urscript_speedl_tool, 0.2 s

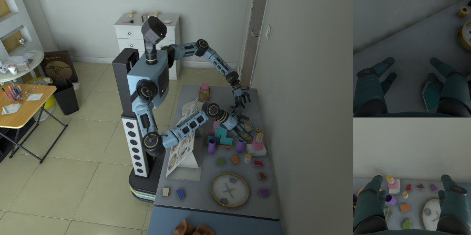R 313 841 846, 82 57 -6, -7 0 -100, 112, tips 19 -66 131, 19 66 131, -19 66 131, -19 -66 131. L 456 1103 1374, 44 83 -35, -62 0 -78, 70, tips 19 43 131, 19 -43 132, -19 -42 132, -19 43 132. Base. Camera 1926, -2 66 75, 100 3 0

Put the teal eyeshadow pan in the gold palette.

speedl(in_tool([0.000, 0.000, 0.000, 0.00, 0.00, 0.00]), a=5) # right
rq_move(0) # right
set_thumb([0.000, 0.000, 0.000]) # right
set_index([0.000, 0.000, 0.000]) # right
set_middle([0.000, 0.000, 0.000]) # right
set_ring([0.000, 0.000, 0.000]) # right
speedl(in_tool([-0.027, 0.003, 0.047, 0.00, 0.00, 0.00]), a=5) # left
rq_move(94) # left
set_thumb([0.000, 0.000, 0.000]) # left
set_index([0.000, 0.000, 0.000]) # left
set_middle([0.000, 0.000, 0.000]) # left
set_ring([0.000, 0.000, 0.000]) # left
set_base([0.000, 0.000, 0.00])
